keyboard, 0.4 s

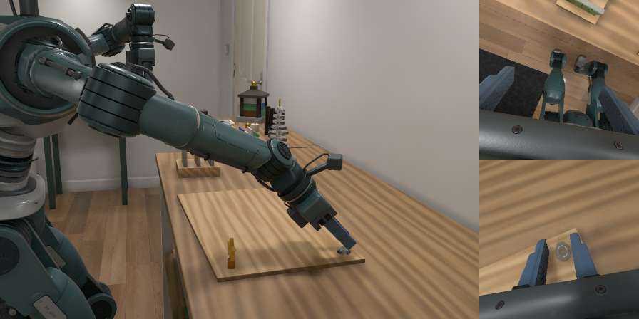R 203 346 772, 70 71 5, 8 0 -100, 29. L -274 136 1302, 0 100 0, 39 0 -92, 110. Base. Camera 387, 0 25 97, 100 -2 0

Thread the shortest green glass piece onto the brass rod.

R> d1 f13
